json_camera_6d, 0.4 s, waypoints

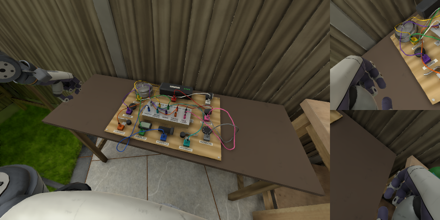R 545 135 344, 0 66 75, 27 -72 64, 6, tips 18 32 106, 18 62 108, 7 44 74, -10 40 66, -22 39 59. L -361 -54 508, 0 66 75, -26 73 -63, 7, tips 18 -31 107, 18 -62 108, 6 -43 74, -10 -40 66, -22 -39 59. Base. Head 16 49. Camera 1412, 0 -66 -75
{"right": {"position": [0.545, 0.135, 0.344], "rotation": [-0.963, -0.201, 0.180, 0.269, -0.721, 0.638], "gripper": 0.006, "thumb": [0.018, 0.032, 0.106], "index": [0.018, 0.062, 0.108], "middle": [0.007, 0.044, 0.074], "ring": [-0.010, 0.040, 0.066], "little": [-0.022, 0.039, 0.059]}, "left": {"position": [-0.361, -0.054, 0.508], "rotation": [0.964, 0.202, -0.171, -0.264, 0.726, -0.634], "gripper": 0.007, "thumb": [0.018, -0.031, 0.107], "index": [0.018, -0.062, 0.108], "middle": [0.006, -0.043, 0.074], "ring": [-0.010, -0.040, 0.066], "little": [-0.022, -0.039, 0.059]}, "base": [0.000, 0.000, 0.000], "head": [0.272, 0.851]}

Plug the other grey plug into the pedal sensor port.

{"done": true}
